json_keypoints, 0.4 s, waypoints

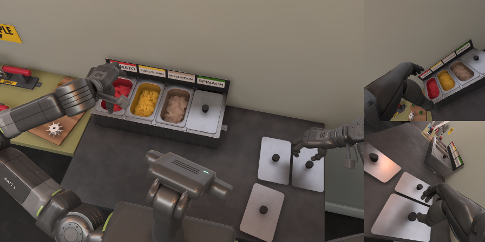R 495 -359 66, 0 0 -100, 18 98 1, 37, tips 15 20 124, 24 73 125, 6 73 125, -10 40 66, -22 40 59. L 433 247 313, 26 0 -97, -97 0 -26, 96, tips 15 12 123, 21 -106 124, 4 -106 125, -13 -107 122, -28 -104 102. Base. Camera -110 -67 1077, 53 12 -84, 22 -97 1
{"right": {"points": [494.9, -360.0, 186.2, 490.0, -387.6, 66.0, 500.2, -331.2, 66.3], "thumb": [15.1, 20.5, 124.4], "index": [24.0, 73.0, 125.0], "middle": [6.2, 72.5, 125.3], "ring": [-9.8, 39.9, 65.9], "little": [-21.6, 39.5, 59.2]}, "left": {"points": [402.3, 247.5, 429.0, 377.0, 247.3, 298.1, 489.1, 247.2, 327.9], "thumb": [15.1, 12.0, 123.1], "index": [21.1, -105.7, 124.2], "middle": [4.0, -106.2, 125.3], "ring": [-12.5, -106.9, 121.5], "little": [-28.1, -104.4, 102.2]}, "base": [0.0, 0.0, 0.000]}

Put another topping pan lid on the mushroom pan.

{"right": {"points": [488.8, -387.0, 178.1, 483.6, -415.3, 58.0, 493.9, -358.5, 58.1], "thumb": [15.0, 20.0, 124.4], "index": [24.0, 73.1, 125.0], "middle": [6.1, 72.3, 125.2], "ring": [-9.8, 39.8, 65.9], "little": [-21.3, 39.5, 58.5]}, "left": {"points": [402.4, 247.4, 429.0, 377.1, 247.1, 298.1, 489.2, 247.0, 327.9]}}
